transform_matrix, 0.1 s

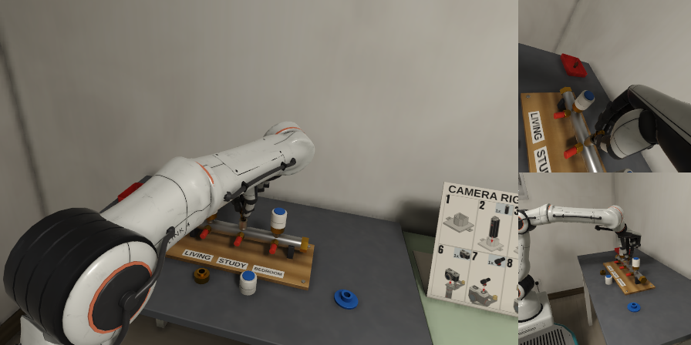R 673 -165 130, 15 1 -99, 88 46 14, 5, tips 22 52 177, 34 78 177, 9 80 178, -14 60 82, -31 59 74. Base. Camera -55 -201 595, 90 0 -44, 4 -100 8
matrix: -0.456 0.876 0.154 0.673 0.888 0.460 0.011 -0.165 -0.062 0.141 -0.988 0.130; gripper: 0.005; thumb: 0.022 0.052 0.177; index: 0.034 0.078 0.177; middle: 0.009 0.080 0.178; ring: -0.014 0.060 0.082; little: -0.031 0.059 0.074
base: 0.000 0.000 0.000

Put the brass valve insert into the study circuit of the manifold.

matrix: -0.456 0.876 0.154 0.671 0.888 0.460 0.011 -0.166 -0.061 0.142 -0.988 0.130; gripper: 0.000; thumb: 0.023 0.057 0.176; index: 0.033 0.077 0.177; middle: 0.009 0.078 0.177
